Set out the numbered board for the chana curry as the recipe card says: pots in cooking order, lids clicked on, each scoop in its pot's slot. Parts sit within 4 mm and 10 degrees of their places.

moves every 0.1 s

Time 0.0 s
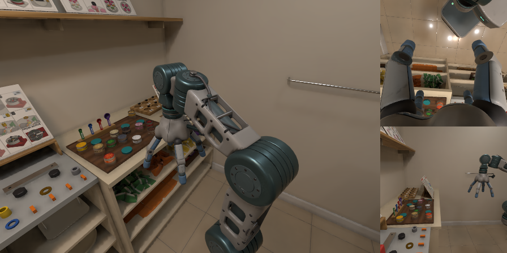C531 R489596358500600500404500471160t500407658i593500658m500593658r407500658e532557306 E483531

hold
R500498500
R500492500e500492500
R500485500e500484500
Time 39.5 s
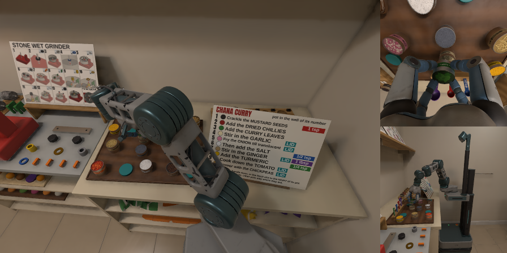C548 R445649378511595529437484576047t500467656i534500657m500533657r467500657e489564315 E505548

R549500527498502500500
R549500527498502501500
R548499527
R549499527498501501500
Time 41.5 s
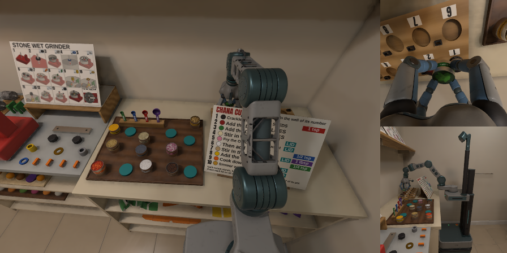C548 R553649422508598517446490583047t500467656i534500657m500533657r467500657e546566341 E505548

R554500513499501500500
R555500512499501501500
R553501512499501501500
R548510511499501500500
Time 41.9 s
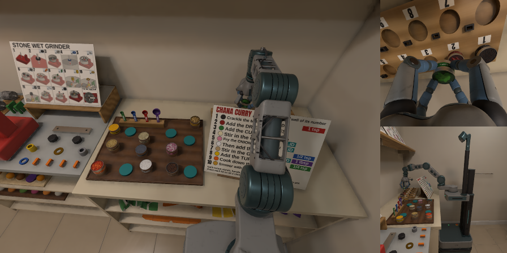C548 R573649426507599515447491584047t500467656i534500657m500533657r467500657e559574347 E505548

R539521509499501500500
R523526505
R510523502
R500513500
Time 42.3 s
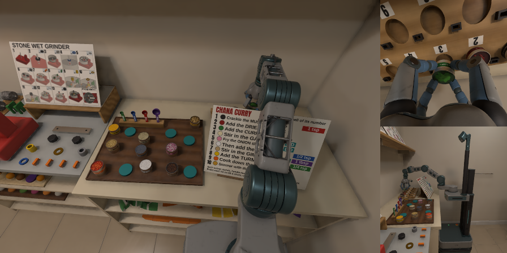C548 R587659430507599513448492585047t500467656i534500657m500533657r467500657e565581352 E505548

hold
R500500500
hold
Rt500512496m501480492
R500503500
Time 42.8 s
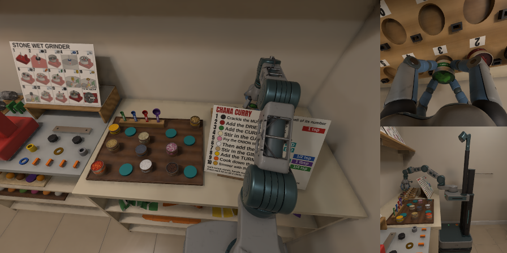C548 R587660430507599514448492585047t500467656i534500657m500533657r467500657e565581352 E505548

R501509499501500500500
R501514499
R501514499501500500500
R500510500501500500500
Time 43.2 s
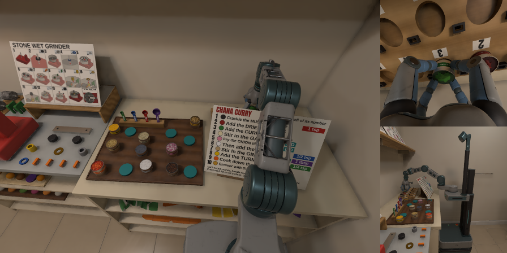C548 R587665429508599515448491585047t500467656i534500657m500533657r467500657e566582352 E505548

R499505500
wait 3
Rt500509497i483500494m501485494r516500494
Rt500503499i494500498m500495498r505500498
Rt500499500i501500500m500501500r499500500
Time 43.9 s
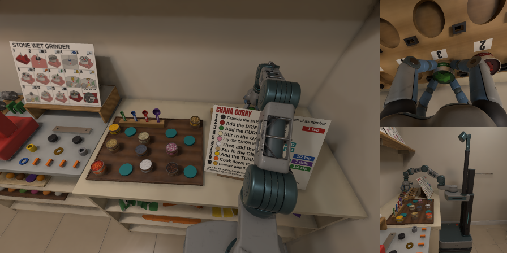C548 R587666429508599515448491585049t500467657i535500657m500534657r466500657e566582352 E505548

Rt500497500i503500500m500503500r497500500
Rt500495500i505500500m500505500r495500500
Rt500491500i508500500m500508500r492500500
Ri509500500
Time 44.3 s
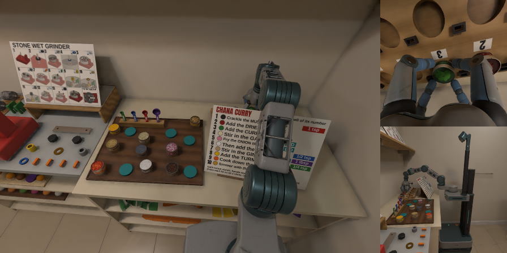C548 R587666429508599515448491585059t500461657i539500657m500539657r461500657e566582352 E505548

Rt500496501i508500501
R500498500i507500501
R499488500m500501501
R495476499i503500500
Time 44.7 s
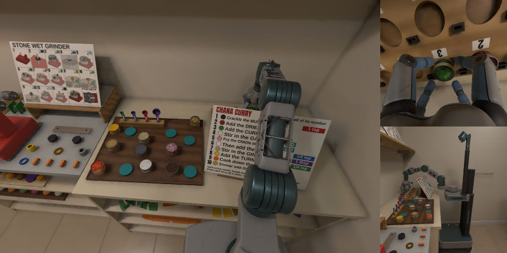C548 R587663429507599515448491585068t500457658i547500658m500544657r457500657e565581351 E505548

R479472496500499500500i498500500
R461476493500498501500i497500500
R448483492500497501500i497500500
R445488491i498500500
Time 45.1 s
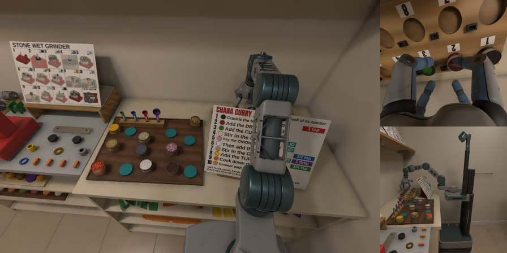C548 R573654427506599516446490584068t500457658i545500658m500544658r457500657e558573347 E505548

R444491490499497500500
R443491490499497500500
R444491490499497501500r500500501
R444490491500497501500
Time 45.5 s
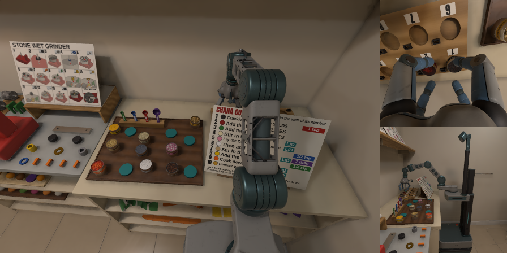C548 R547650422505599516442490581068t500457658i544500658m500544658r457500657e546568343 E505548

R445491491500497501500
R444491489499497501500
R445492488499497501500
R445493486500497501500
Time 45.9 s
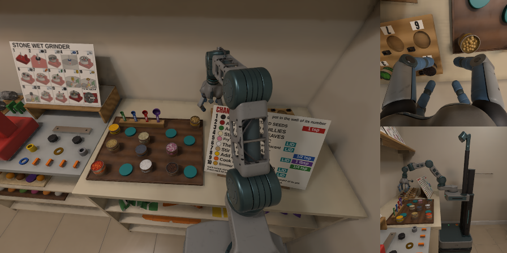C548 R524646418503599516439489579068t500457658i544500658m500544658r457500658e535565339 E505548

R445494484500497501500
R445495482500496501500
R446496480
R447497478500497501500
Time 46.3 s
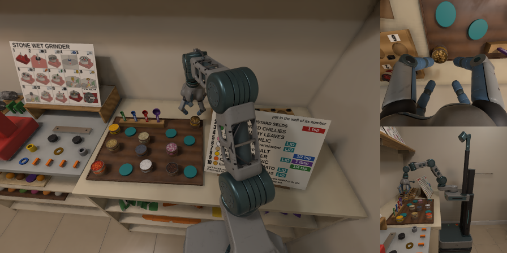C548 R501644410502599516436489576068t500457658i544500658m500544658r457500658e524563334 E505548

R448498476499496501500
R449499475499496501500
R449499474500497500500
R449499473500497500500
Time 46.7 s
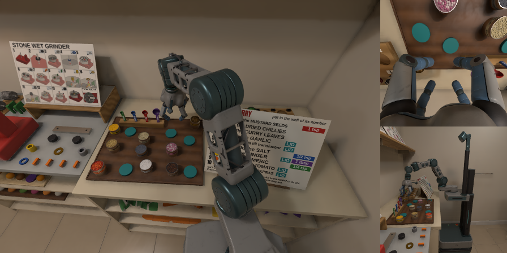C548 R480644399500599516432488573068t500457658i544500658m500544658r457500658e515561329 E505548

R449500473500497501500
R450500473500497501500
R450500473500497501500
R450500473500497501500
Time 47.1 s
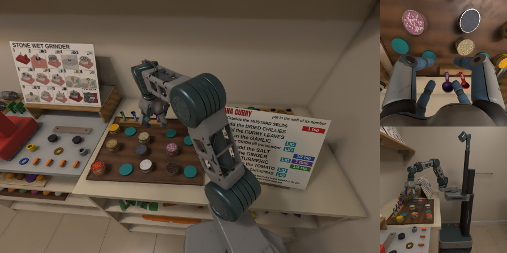C548 R458644388499599516430488570068t500457658i544500658m500544658r457500658e505562324 E505548

R453506474
R458512477500498501500
R472519485
R488521494500498500500
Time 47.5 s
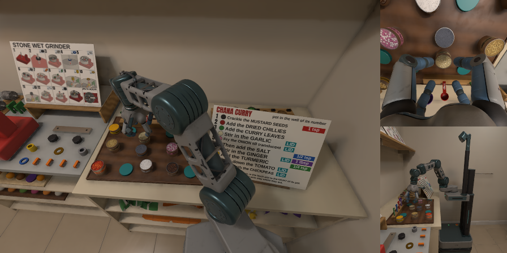C548 R444650380498599516428487568068t500457658i544500658m500544658r457500658e495564321 E505548

R498514499
R500505500
R500500499500500501500
hold
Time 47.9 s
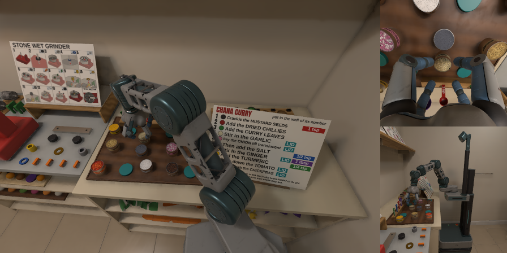C548 R444652380497599516427487568068t500457658i544500658m500544658r457500658e494565321 E505548

hold
R501508501
R502517502
R502523502
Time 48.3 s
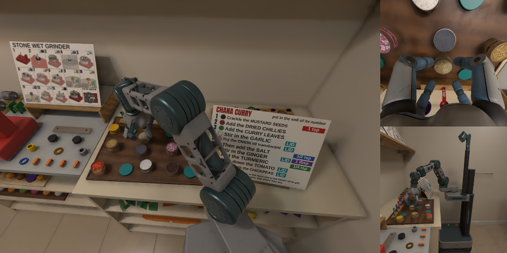C548 R444657380497599516428487568068t500457658i544500658m500544658r457500658e494566322 E505548

R501522501
R500519500
R500514500
R501508500
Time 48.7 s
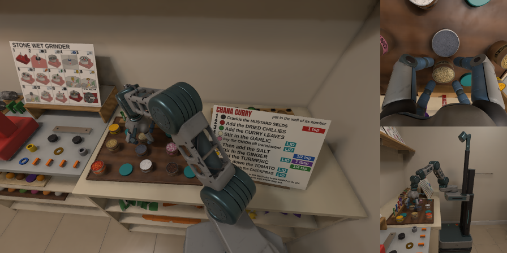C548 R444664380497599516427487568068t500457658i544500658m500544658r457500658e492568324 E505548

R501503500
hold
hold
Rt500512500i488500500m500487500r513500500
hold
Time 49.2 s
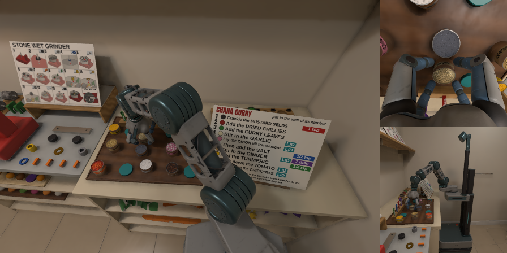C548 R444664380497599516427487568067t500457658i544500658m500544658r457500658e492568324 E505548

Rt500513500i487500500m500487500r513500500
Rt500502499i497500499m500497499r503500499
Rt500506497i490500496m500489496r510500496
Rt500512494i481500491m500480491r518500491
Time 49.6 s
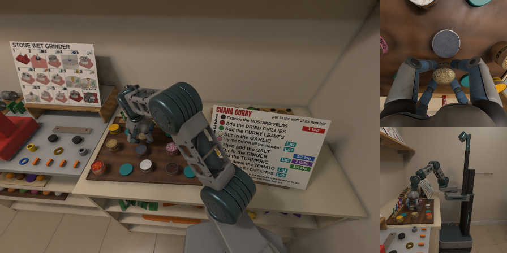C548 R444664380497599516427487568048t500467658i535500658m500534658r468500658e492568324 E505548

Rt500515494i477500490m500477490r522500490
hold
R500493500m500478490
R500482500
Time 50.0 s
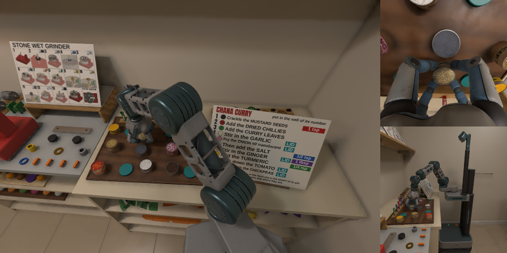C548 R444664380497599516427487568046t500468657i533500657m500533657r469500657e492568324 E505548

R502468501500501500500
R505456502500502500500
R513453508499503500500
R525458514499503500500
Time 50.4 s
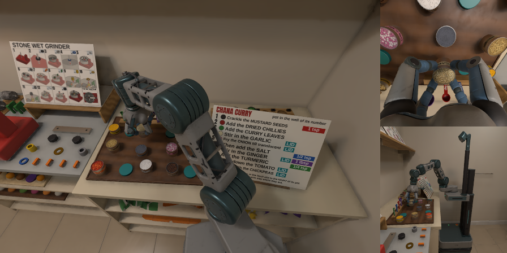C548 R446647382497599516429487569046t500468657i533500657m500533657r469500657e496564322 E505548

R537471522500504499500
R544484526500504500500
R547494528499504500500
R549498529499504500500
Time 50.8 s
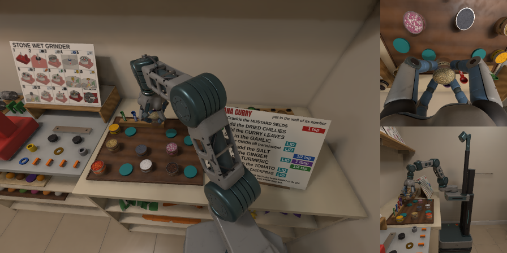C548 R463639392498599515433487573046t500468657i533500657m500533657r469500657e506562324 E505548

R548499529500504500500
R548500528500504500500
R548500528500505499500
R549500529500505499500
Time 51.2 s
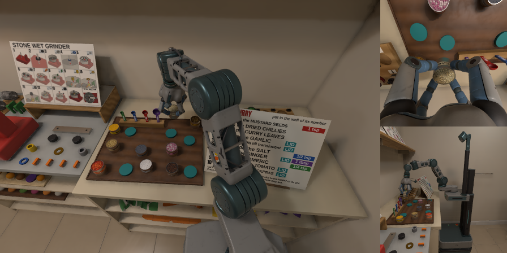C548 R483639404499599515438488577046t500468657i533500657m500533657r469500657e515562330 E505548

R548500528500505500500
R548500528500504500500
R549500527500504500500
R550499525500505500500
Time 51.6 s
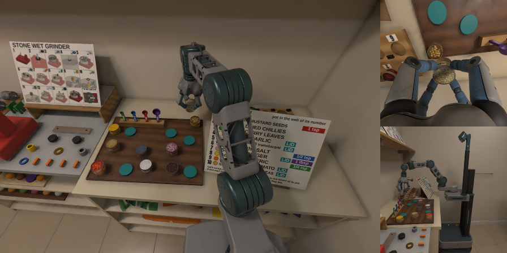C548 R503639415500599514442489581046t500468657i533500657m500533657r469500657e524565337 E505548

R552499522500505500500
R553500519500505500500
R553500516501505500500
R554500513500505500500
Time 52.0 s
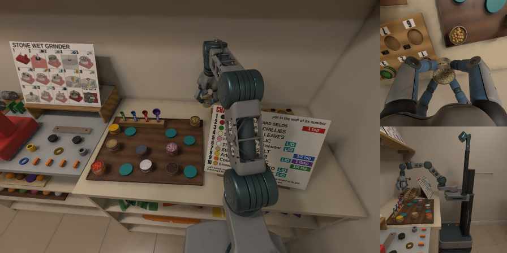C548 R525640424501599514448489585046t500468657i533500657m500533657r469500657e534569343 E505548

R555499510500505500500
R555500507500505500500
R555499504500504500500
R556499502500504500500
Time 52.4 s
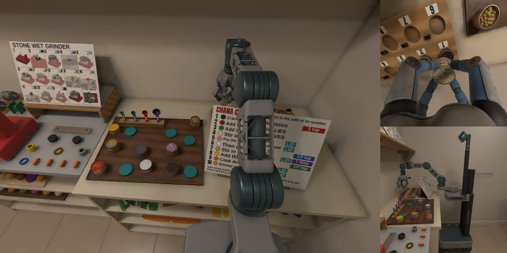C548 R548639427502599514454489588046t500468657i533500657m500533657r469500657e545571346 E505548

R556500502500505500500
R556500502500505500500
R555500501500504500500
R556500501500504500500
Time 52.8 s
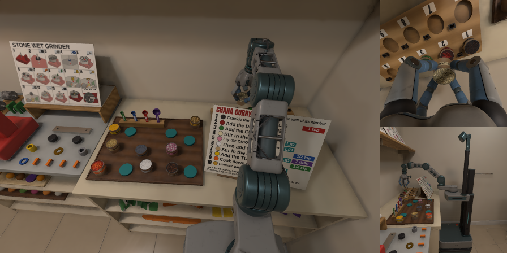C548 R568639428503599513459489591046t500468657i533500657m500533657r469500657e557574348 E505548

R556500502500504500500
R556500502500504500500
R554503501500504500500
R550508501500504500500
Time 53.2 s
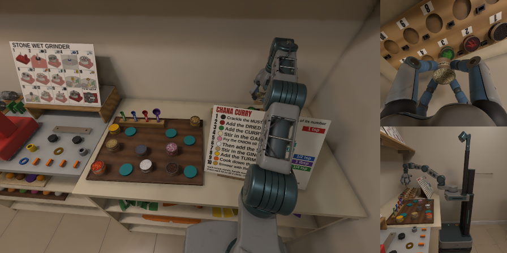C548 R591639428503599513465489593046t500468657i533500657m500533657r469500657e571583351 E505548

R544515502500504499500
R534529502500503499500
R523537501500503500500e516513499
R512534500e510500496
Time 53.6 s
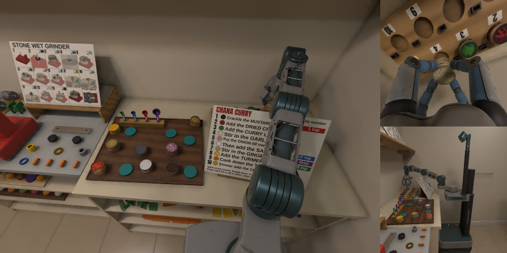C548 R608649429504599512469490595046t500468657i533500657m500533657r469500657e581595354 E505548

R505524500501502500500
R498512501
hold
hold
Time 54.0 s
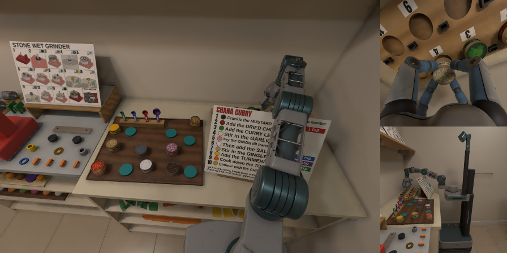C548 R610657429505599512471489595046t500468657i533500657m500533657r469500657e581594353 E505548

hold
R500506500501500500500
R500512499503500501500i478499490m501478490r520499491
R500515498i478499490m501478490r520499491
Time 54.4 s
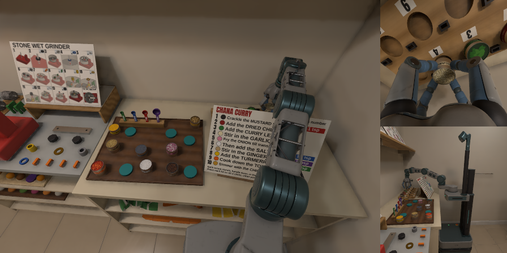C548 R610660429504599514471488595046t500468657i533500657m500533657r469500657e582591352 E505548

R500512499i478499490m501478490r520499491
R500507500t500513495i478499491m501478491r520499492
Ri479499491m501478491r520499492
Ri479499491m501478491r520499492
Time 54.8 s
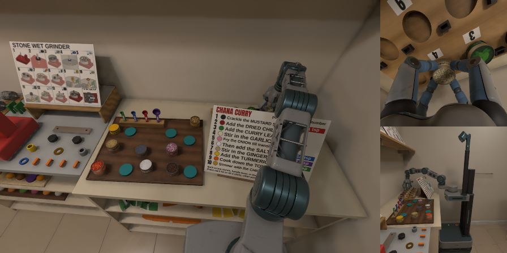C548 R610663429504599515471487595046t500468657i533500657m500533657r469500657e582591352 E505548

R500500500i478499491m501478491r520499492
Ri478499491m501478491r520499492
Rt500507498i489500496m501488496r510500496
Rt500500501i501500500m500500499r501500500
Rt500498500i502500500m500502500r498500500
Rt500496500i504500500m500504500r496500500
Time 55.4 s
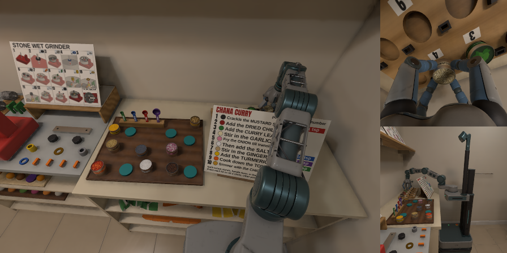C548 R610663429504599515471487595049t500467657i535500657m500535657r467500657e582591352 E505548

Rt500490500i509500500m500509500r489500500
Rt500490500i509500500m500509500
Rt500494500i505500500m500506500
Rm500502500
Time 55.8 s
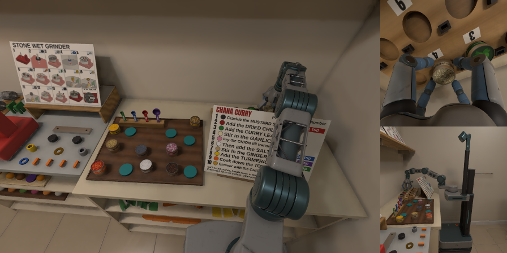C548 R610663429504599515471487595066t500457657i543500657m500543657r458500657e582590352 E505548

R500493500
R498481500
R487475499500497500500
R468479497501494500500
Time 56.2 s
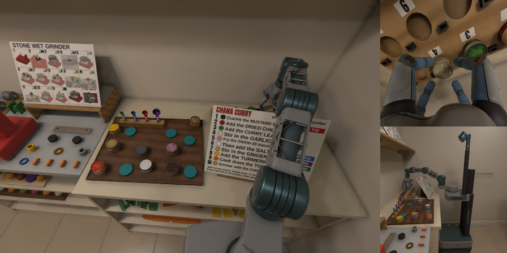C548 R608657429504599515470486594068t500457657i543500657m500544657r456500657e581588351 E505548

R451487495501492500500
R444493494501491499500
R443498494501490499500
R443500494501489500500
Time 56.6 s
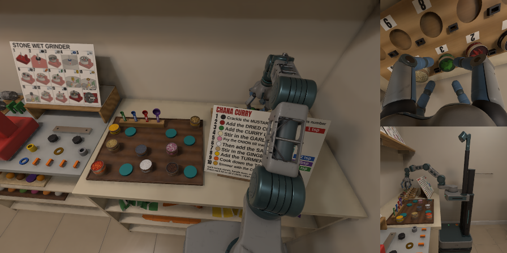C548 R586654427502598518458485590068t500457657i543500657m500544657r456500657e569575346 E505548

R443499494501489500500
R443499494501489500500
R443499495501489499500
R443499495502488499500
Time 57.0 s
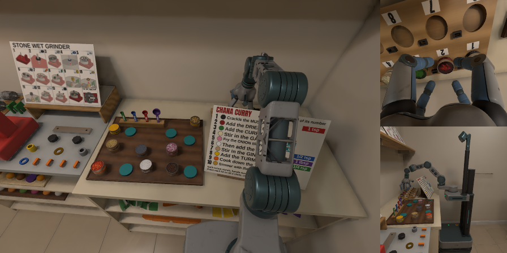C548 R563653424500598520444483581068t500457657i543500657m500544657r456500657e558568342 E505548

R443500494502488500500
R444500494501488500500
R444499495501488499500
R443499495502487499500
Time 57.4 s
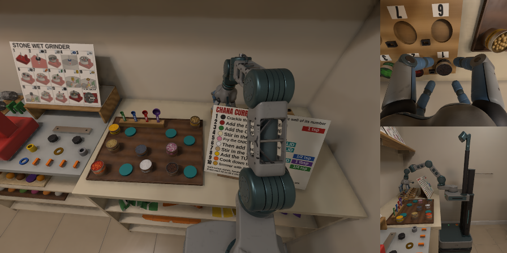C548 R539653422498597522431482570068t500457657i543500657m500544657r456500657e547565340 E505548

R443499494502487500500
R444500494502488500500
R444500494501488499500
R444500492501488499500
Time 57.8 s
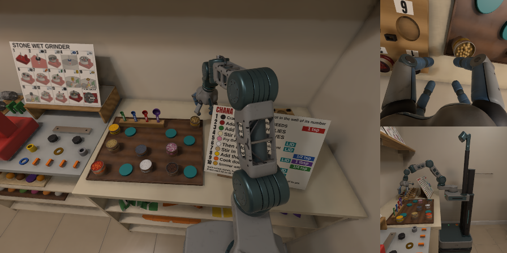C548 R518653420495597524421481558068t500457657i543500657m500544657r456500657e536565338 E505548

R445499487502487500500
R448499481502488500500
R452499472502488499500
R458499463502488499500
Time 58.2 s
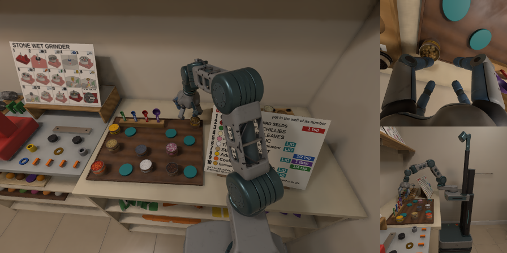C548 R494653412491596525411481541068t500457657i543500657m500544657r456500657e527563334 E505548

R468499455502488500500
R478499449501489500500
R485499445501489500500
R489500444501490499500e513486467
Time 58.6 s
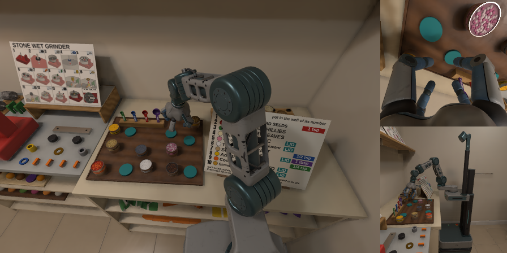C548 R483652391487596526405480525068t500457657i543500657m500544657r456500657e527556321 E505548

R493500444501490499500
R495500446500491499500
R495500452500492500500
R496500464500494500500
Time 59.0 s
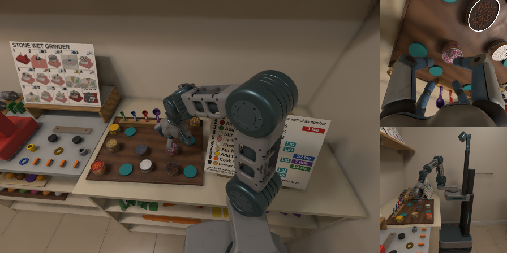C548 R480652372485595527403481513068t500457657i543500657m500544657r456500657e533552308 E505548

R498500478
R499500490499499499500
hold
hold
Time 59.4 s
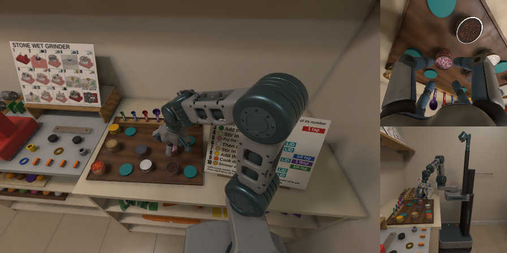C548 R480652363484595526402481509068t500457657i543500657m500544657r456500657e535551305 E505548

hold
R500508502
R500517502
R500523502
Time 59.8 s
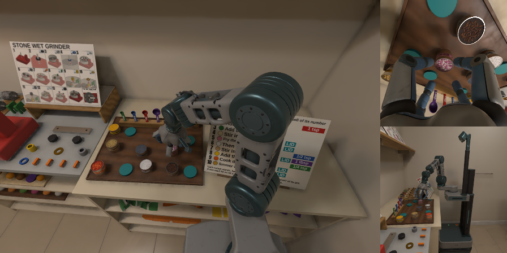C548 R479656364485595526402482509068t500457657i543500657m500544657r456500657e533552307 E505548

R500522501
R500519500
R500515500
R500508500
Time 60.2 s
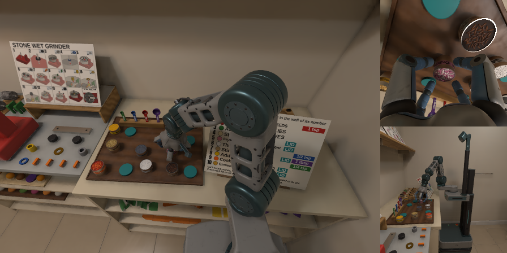C548 R479664364485595526402482509068t500457657i543500657m500544657r456500657e528553311 E505548

R500502500
hold
hold
hold
Rt500511500i489500500m500488500r512500500
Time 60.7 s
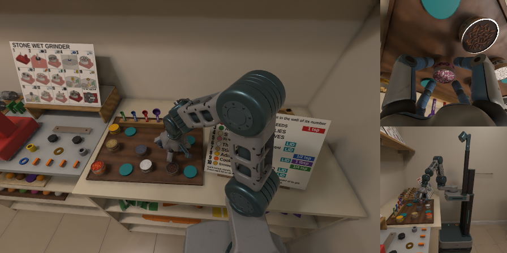C548 R479664364484595526402482509068t500457657i543500657m500544657r456500657e528553311 E505548

Rt500512500
Rt500512500i488500500m500488500r512500500
Rt500501500i499500500m500499500r501500500
Rt500504498i492500497m500491497r508500497
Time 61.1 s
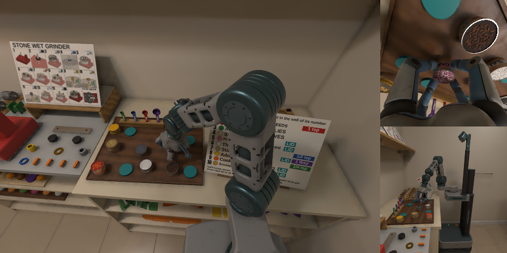C548 R479664364484595526402482509050t500466658i535500658m500535658r465500658e528553311 E505548

Rt500510495i483500493m500482492r517500493
Rt500514494i478500491m500477490r522500491
hold
R500493500m500479491r520500491
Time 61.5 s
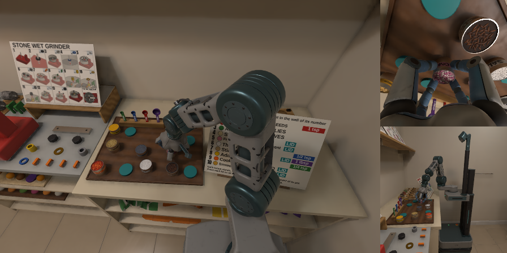C548 R479664364484595526402482509046t500468656i534500657m500533657r468500657e528553311 E505548

R500482501t500512495
R500473510500501500500
R501471525500503500500r519500492
R501476541500505500500
